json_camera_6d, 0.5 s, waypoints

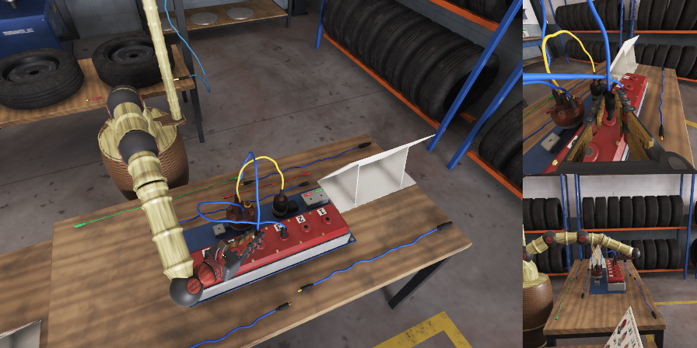R -22 200 950, 59 -31 75, 78 47 -42, 20. Base. Camera 1059, 1 -66 -75
{"arm": {"position": [-0.022, 0.200, 0.950], "rotation": [0.219, -0.829, -0.514, 0.777, 0.467, -0.423], "gripper": 0.020}, "base": [0.000, 0.000, 0.000]}

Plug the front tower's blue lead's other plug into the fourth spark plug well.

{"arm": {"position": [-0.016, 0.198, 0.976], "rotation": [0.217, -0.830, -0.514, 0.788, 0.460, -0.410], "gripper": 0.000}, "base": [0.000, 0.000, 0.000]}
